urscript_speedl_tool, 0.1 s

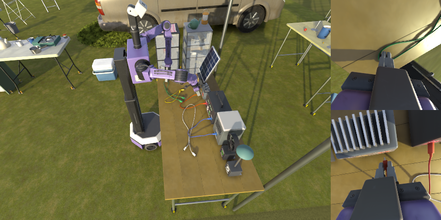R 277 1101 1159, 38 93 3, 8 0 -100, 12. L -37 1138 1428, -13 91 -39, -38 -41 -83, 2. Base. Camera 1154, -3 75 66, 100 4 0

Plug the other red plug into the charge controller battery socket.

speedl(in_tool([0.019, -0.001, 0.008, 0.00, 0.00, 0.00]), a=5) # right
rq_move(255) # right
speedl(in_tool([0.000, 0.000, 0.000, 0.00, 0.00, 0.00]), a=5) # left
rq_move(239) # left
set_base([0.000, 0.000, 0.00])
